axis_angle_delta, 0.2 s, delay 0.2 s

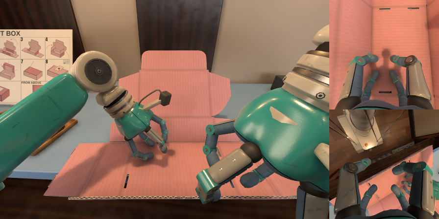R 260 -70 956, 0 34 -94, 91 40 14, 63, tips 0 -46 124, 30 0 109, 0 31 109, -31 0 109. L 420 29 864, 4 -51 -86, -70 -63 34, 40, tips 0 27 123, 26 0 123, 0 -27 123, -26 0 123. Base. Head 2 31. Camera 164 2 1127, 85 2 -52, 3 -100 0

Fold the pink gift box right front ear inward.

right position: 0.2 0.0 -0.1; rotation: -0.10 0.99 -0.03 0.1; gripper: 8.0; thumb: 0.0 -1.0 -0.1; index: 0.8 0.0 0.7; middle: 0.0 0.8 0.7; ring: -0.8 0.0 0.7
left position: -0.2 0.2 -1.4; rotation: 0.07 1.00 0.07 0.9; gripper: 6.5; thumb: 0.0 0.0 0.0; index: 0.1 0.0 0.0; middle: 0.0 -2.5 0.3; ring: -3.3 0.0 0.3
base: 0.0 0.0 0.0
head: 0.1 -0.1
